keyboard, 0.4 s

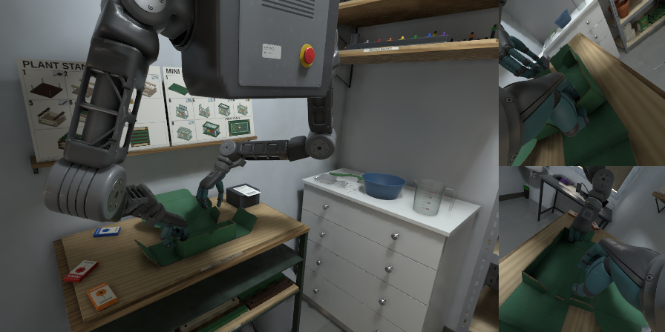R -129 451 977, 6 99 -9, -79 0 -62, 34, tips 15 23 124, 21 72 125, 4 72 125, -12 71 122. L -233 530 817, -5 100 6, -78 0 -62, 0, tips 19 -37 106, 19 -51 108, 7 -45 63, -10 -43 56. Base. Camera 1446, 1 29 96, 100 -2 0

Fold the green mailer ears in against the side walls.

R> a1 f10 w50 k3 l2 x13 thumb 0 6 0 index 0 -5 0 middle 0 -4 1 ring 0 -2 0
